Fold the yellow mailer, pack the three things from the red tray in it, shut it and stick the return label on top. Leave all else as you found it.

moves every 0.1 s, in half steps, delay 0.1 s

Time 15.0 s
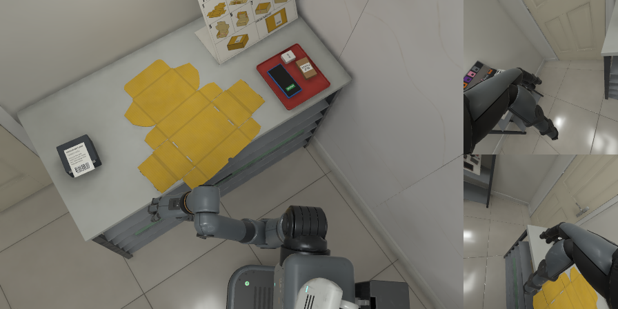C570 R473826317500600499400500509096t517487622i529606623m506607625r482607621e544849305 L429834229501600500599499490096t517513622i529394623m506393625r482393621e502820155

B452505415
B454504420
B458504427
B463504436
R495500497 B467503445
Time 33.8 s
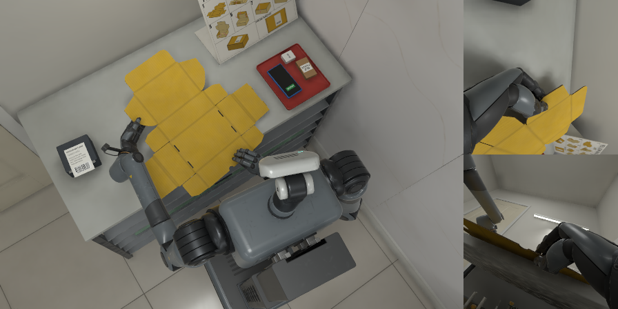C570 R520893385410509544491400503000t517537623i524551623m506552624r487551621e609847330 L428872412543488590544416468001t517462624i524443626m506446624r487448621e472848288

L530460470532506535500t503473487i498519491m500509495
R496502503 L535466468532506535500m500509495
L538470465530508536500i498519492m500511495r500505498
L543474465529510538500t502475488
L544480463529510538500r501508496
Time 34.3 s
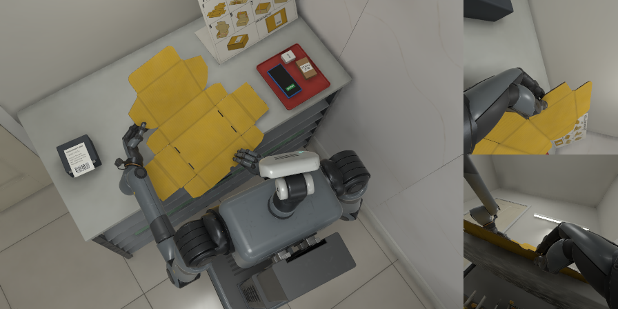C570 R520893384411510544491400503000t516537623i524551623m506552624r487551621e609847330 L435861403552479583566448446000t518459623i524445625m506447625r487449622e477848276

L544484463527512537500i499517492e515498472
L542486462526512539500e505494471
L541490460523512540500e504494473
L541494460521512541500i499515494e508494477
L540500461520512542500e506494478
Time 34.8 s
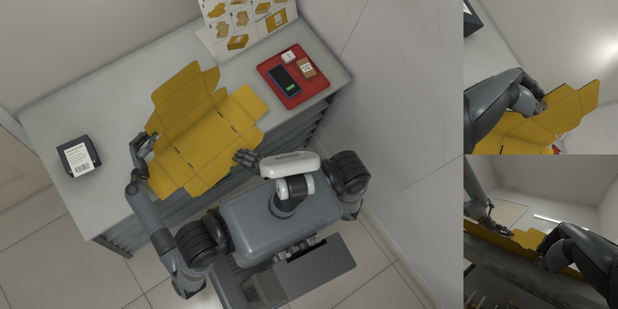C570 R520893385411510544491400503000t516537623i524551623m506552624r487551621e609847329 L446856393565481574573488433000t516461623i524447624m506447626r487448622e481847268

L539504463517510543500e502494477
L539508463515508544500e510494478
L539508463512508545500e513494477
L537512462511506547500e509492476
L537518464511504547500i499513494m500513493r500506497e506490472
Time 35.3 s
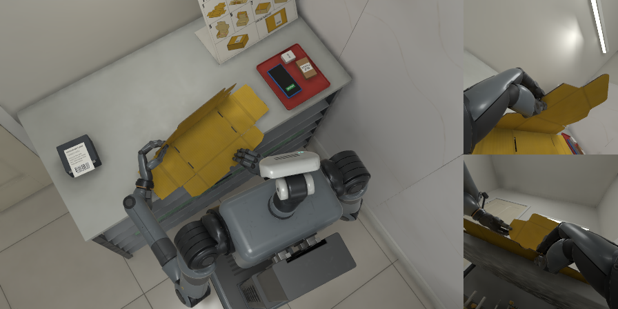C570 R520893385411510544491400503000t516538623i524551623m506552625r487551621e609847329 L456857382574498568565528430000t516461623i524448624m506447626r487450621e485846263

Ri499490496m500490495 L536520466509502546500
L535524468509500546500e518490475
L535528468509498546500t506472487i499511494e512486470
L532532469510496544500e519486474
L532538469512494545500e523488475
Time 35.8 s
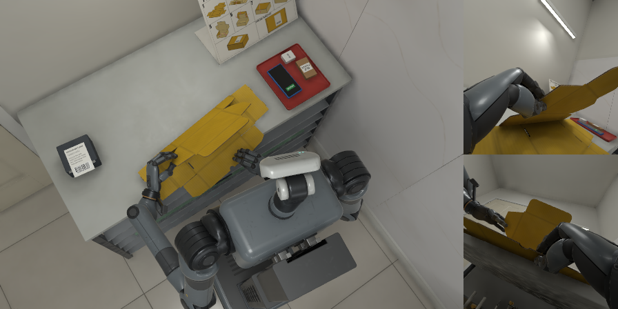C570 R520893385410509544491400503000t517538623i524552624m506552625r487551621e610847329 L465863373569522569546560434000t515462623i524449623m506446626r487449622e489843256

L533542471512490545500e518486471
L530540474511490543500t508472487i499510496m500515491r500501500e509484471
L520528485505494527500e504488482
L509512500499498506500t507479491i499507497m500513493e499496493
L495492515491502482500t502493498i500503499m500505498r500500499e481500498
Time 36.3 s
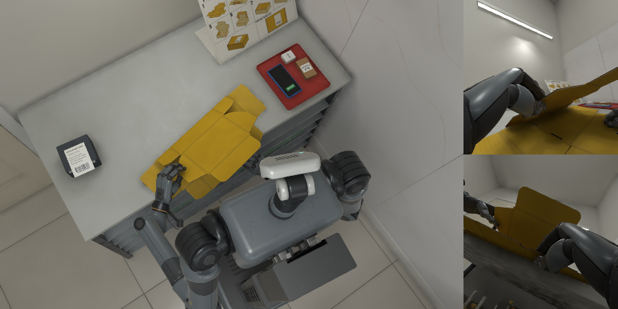C570 R521893385411510544491400503000t516538623i524551624m506552625r487552621e610847330 L471872365552537577525580445000t514461623i524448623m506444627r488455619e493840250

L484476525485504466500t500501500i500500499m500501500
L477468531484506459500t500501500i500499500m500499500r500499500
L473466529484504455500r500499500
L469466528484502455500i500499500m500499500r500499500
Rt505526488r501492496 L466468526485500456500t500503500i500496500m500496500r500496500
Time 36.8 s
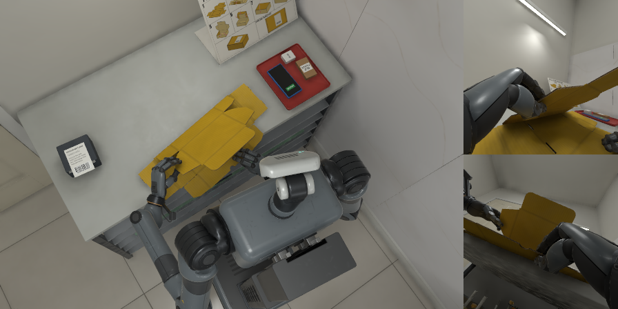C570 R520893385410510543491400503000t516538623i524552624m506552625r487552621e609847330 L467866370564528571543564436002t513464623i524447623m506443627r487454619e485840250

L462472524488498455500t502510500i501487501m500488500r499487501
L461478522489494457500t503513500i502483501m500487498r498481502
L474488512493496472500t502509500i502482500m500492498r498482502e497502507
Lt501504500i501487499r499487501e525512512
L499498502t501501500i500495500r499487501e544518519
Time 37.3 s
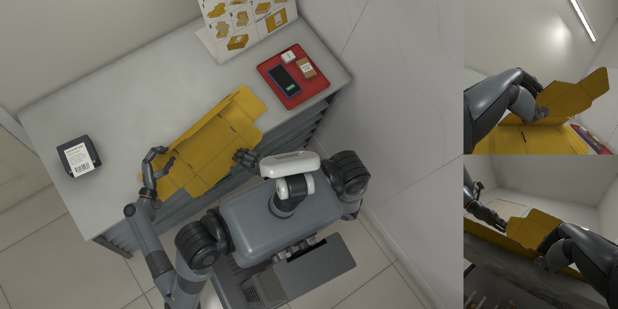C570 R520893385410510543491400503000t517538623i524552624m506552625r487551621e609847330 L459859375571511570562538432028t516474623i526429624m506430625r486437620e478839251

Lt501502500i500502501m500499499r499492500e550518521
L487496505495496487500t501503500i500505501m500498499r500497500e538514522
L466490511490494469500r500501500e509506513
L448486511487490461500m500499500
L440490505486486460500
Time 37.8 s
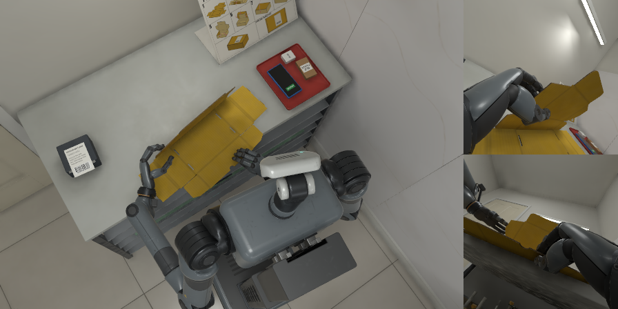C570 R520893385410510543491400503000t517538623i524552624m506552625r487551621e609847330 L455858377570505571568528432033t517477623i526428625m506428624r485427620e487843256

L436492499486484460500r500501500
L437492497486484460500
L464492496483492483500m500501500
L504496497479506517500
L529498496475516535500
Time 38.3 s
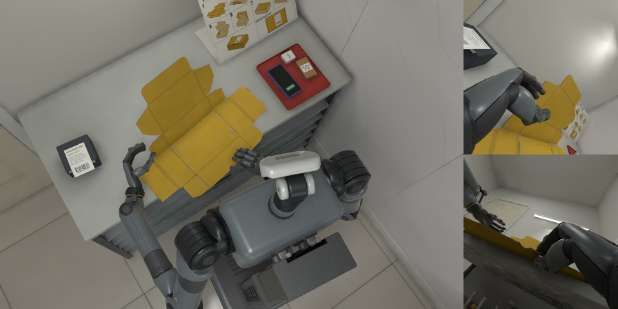C570 R520893385410510543491400503000t517538623i524552624m506552625r487551621e609847330 L441855377561495579579497439033t517478623i526428625m506428624r485428621e477839251

L535498496475520539500e413438459
L535498496475520539500e402426469
L536500499473520538500e402420483
L537502502474522536500
L540504505476522537500
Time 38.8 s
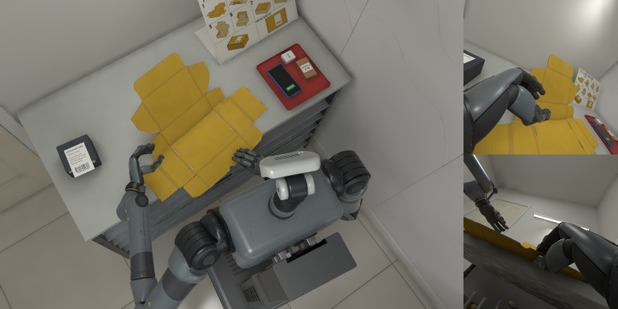C570 R520893385410510543491400503000t517538623i524552624m506552625r487551621e609847330 L449856375568535564567506426033t517478623i526428625m506429624r485428621e455822242

L540510510476520537500
L539514512475518539500
L539518516477520540500
L537522520477520540500
L541526521475520539500
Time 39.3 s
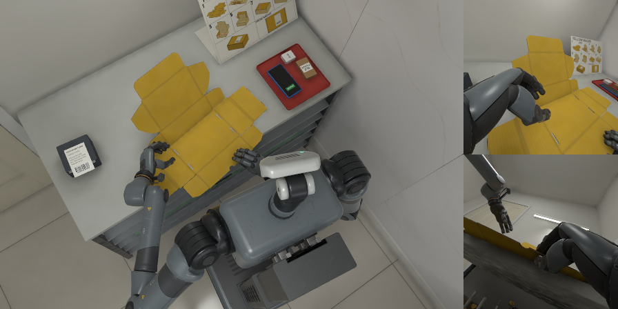C570 R520893385410510543491400503000t517538623i524552624m506552625r487551621e609847330 L460860377560569539548507413033t517478623i526428625m506429624r485428621e451824247

L543526522475520539500
L543528522475520539500
L542530524476520537500
Rt505526488m500489494 L542530524476520537500
L543530522476520537500
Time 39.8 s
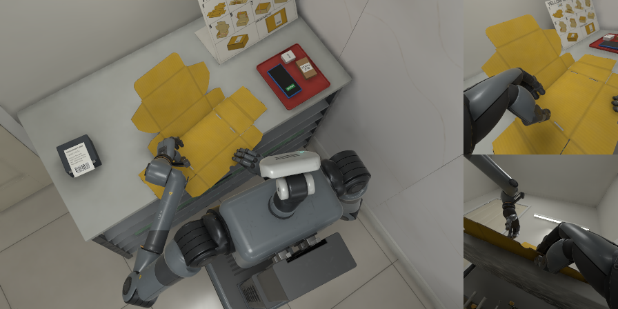C570 R520893385410510543491400503000t517538623i524552624m506552625r487551621e609847330 L471869382536593511529500404033t517478623i526428625m506429624r485428621e447831264

L531520514483514527500
L514508507492508512500
R501502498498500499500
L498500499
hold
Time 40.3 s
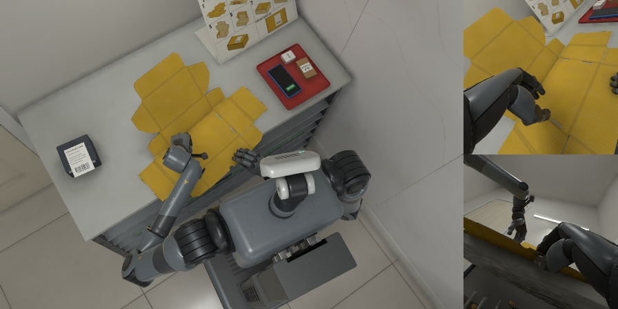C570 R520893385410510543491400503000t517538623i524552624m506552625r487551621e609847330 L477873384517598496519493402033t517478623i526428625m506429624r485428621e445834277

L513510506493504510500
L531522514482512525500
L530520516484514525500
L515510509
hold
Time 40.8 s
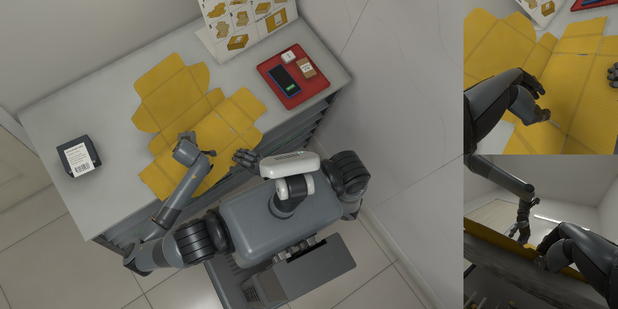C570 R520893385410510543491400503000t517538623i524552624m506552625r487551621e609847330 L480876386504599487514486402033t517478623i526428625m506429624r485428621e446836286

hold
L499536497500498500500
R499502502495500497500 L499570497498498499500
R499492502486504487500 L499566497499498497500
R497480501474510475500 L500540500
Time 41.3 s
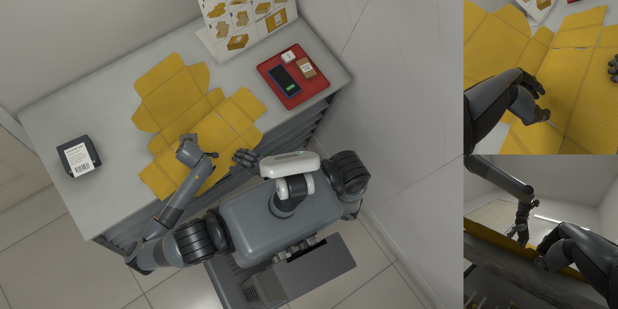C570 R520893385410510543490401504000t517538623i524552624m506552625r487551621e610847330 L481884386503599485514485402033t517478623i526428625m506429624r485428621e447837286

R496472500470512470500t505526488i499491496 L501520498
R497470501470512470500
R496472505468510470500
R494474508468508470500
R491474509471506469500
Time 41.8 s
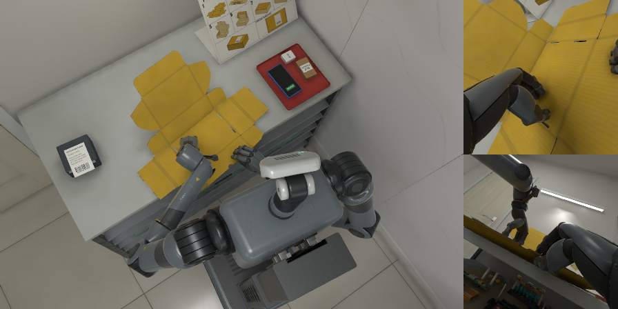C570 R519888385421543543467410529000t517537623i524551623m506552625r487551621e620840313 L481889386504599487515486402033t517478623i526429624m506429624r485428621e448838285

R489476510471504469500i500493497
R488478512469504468500 Li500499501
R488480512469504468500
R487480514467502471500
R488484516464498474500
